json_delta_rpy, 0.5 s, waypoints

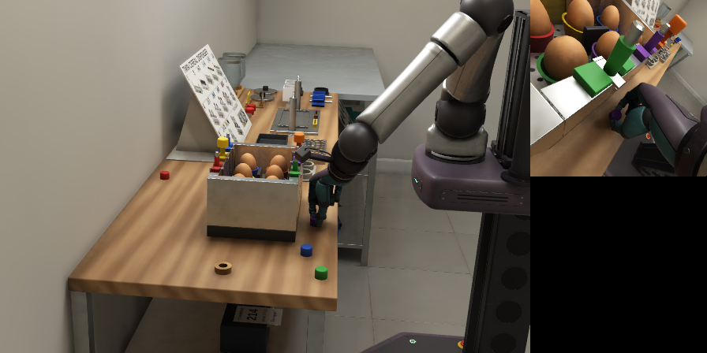R 381 221 18, 10 3 -99, 34 -94 0, 8, tips 15 31 124, 15 66 125, 6 44 72, -10 40 64, -21 39 58. Base. Camera 375 1628 593, 8 -94 -33, -99 -10 3

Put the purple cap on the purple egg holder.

{"arm": {"position": {"x": 1.5, "y": -0.2, "z": 44.2}, "grip": 0.00, "thumb": {"thumb_x": 1.1, "thumb_y": 8.8, "thumb_z": -2.2}, "index": {"index_x": 1.6, "index_y": -9.2, "index_z": -1.8}, "middle": {"middle_x": 0.1, "middle_y": 0.1, "middle_z": -5.7}, "ring": {"ring_x": 0.1, "ring_y": -0.1, "ring_z": -5.5}, "little": {"little_x": 0.6, "little_y": 0.0, "little_z": -3.5}}, "base": {"forward": 0.0, "left": 0.1, "turn_left": 0.0}}
